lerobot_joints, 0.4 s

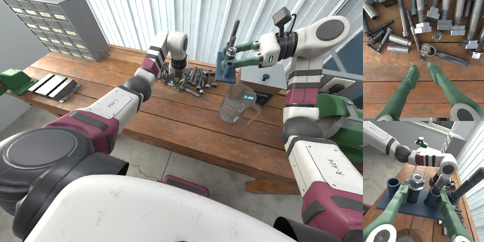R joints 59 18 68 -90 97 -55, 500 -7 281, -9 93 -36, 99 10 0, 53. L joints 61 18 48 -161 109 21, 575 178 50, -2 -1 -100, 27 -96 0, 20. Torso joints 733. Camera 117 20 505, 48 15 -86, 30 -95 0
{"right_j1.pos": 58.9, "right_j2.pos": 17.7, "right_j3.pos": 67.9, "right_j4.pos": -89.5, "right_j5.pos": 96.8, "right_j6.pos": -55.2, "right_grip.pos": 53, "left_j1.pos": 60.9, "left_j2.pos": 18.3, "left_j3.pos": 48.2, "left_j4.pos": -160.6, "left_j5.pos": 109.4, "left_j6.pos": 20.9, "left_grip.pos": 20, "t1.pos": 732.5}

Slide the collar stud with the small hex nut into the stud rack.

{"right_j1.pos": 58.9, "right_j2.pos": 17.8, "right_j3.pos": 68.4, "right_j4.pos": -89.3, "right_j5.pos": 96.8, "right_j6.pos": -54.8, "right_grip.pos": 44, "left_j1.pos": 60.3, "left_j2.pos": 18.1, "left_j3.pos": 49.1, "left_j4.pos": -160.9, "left_j5.pos": 109.4, "left_j6.pos": 20.9, "left_grip.pos": 20, "t1.pos": 732.9}
